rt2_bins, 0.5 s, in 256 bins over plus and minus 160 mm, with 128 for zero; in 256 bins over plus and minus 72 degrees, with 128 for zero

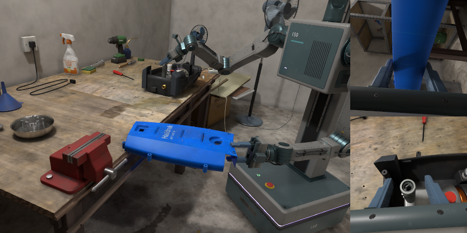R 569 -600 761, 48 -59 -64, -78 -63 0, 56. L 572 161 606, 97 -21 7, 6 -2 -100, 51. Camera 1095 790 1087, -37 -83 -41, -92 38 8

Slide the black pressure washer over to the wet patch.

0 131 128 128 128 128 128 254 128 128 128 128 128 128 160
